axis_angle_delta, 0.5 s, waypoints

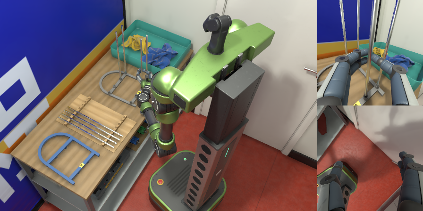R 205 -594 785, 8 -24 -97, -46 -87 18, 126, tips 0 -75 146, 12 74 147, -12 74 147. L 549 -62 993, 91 -41 0, -41 -91 0, 3, tips 0 9 143, 12 -10 146, -12 -10 147. Base. Camera -480 871 2496, 41 -44 -80, -70 -71 3

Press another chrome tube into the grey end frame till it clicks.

right position: 0.0 0.0 0.0; rotation: -0.80 -0.57 -0.19 0.1
left position: -0.1 0.0 -3.3; gripper: 0.0; thumb: 0.0 -2.7 -1.7; index: 0.0 2.9 -1.8; middle: 0.0 3.0 -1.7
base: 0.0 0.1 0.0
